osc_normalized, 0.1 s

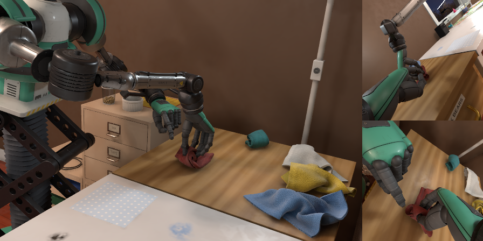R 537 -17 217, -15 -30 -94, 47 81 -34, 9, tips 15 35 124, 21 59 125, 4 60 125, -13 56 122, -28 57 109. L 448 56 219, 30 -32 -90, -63 64 -44, 0, tips 33 -78 95, 28 -109 121, 5 -41 64, -10 -37 59, -22 -38 54. Base. Camera 748 -1023 670, -22 92 -33, 97 25 7

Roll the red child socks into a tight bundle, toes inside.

[0.008, 0.013, 0.008, -0.084, 0.052, 0.007, 0.80, 0.000, 0.000, 0.000, 0.000, 0.000, 0.000, 0.000, 0.000, 0.000, 0.000, 0.000, 0.000, 0.000, 0.000, 0.000, 0.000, 0.000, 0.000, 0.000, 0.000, 0.000, 1.00, 0.000, 0.000, 0.000, 0.000, 0.000, 0.000, 0.000, 0.000, 0.000, 0.000, 0.000, 0.000, 0.000, 0.000, 0.000, 0.000, 0.000, 0.000]
